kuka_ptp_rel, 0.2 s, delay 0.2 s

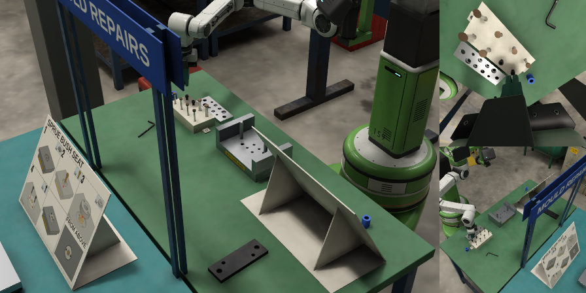R joints 78 89 -90 112 89 -90 -24, 775 -257 978, 0 0 -100, 84 -54 0, 2. Torso joints 409. Base. Camera 1597 1390 2103, -40 -68 -61, -85 52 -3

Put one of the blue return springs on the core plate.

PTP_REL {A1 -0.21, A2 0.06, A3 -0.99, A4 -5.70, A5 -0.04, A6 1.21, A7 -3.25}
GRIP(43.1)
SET_torso({t1 -4.7})
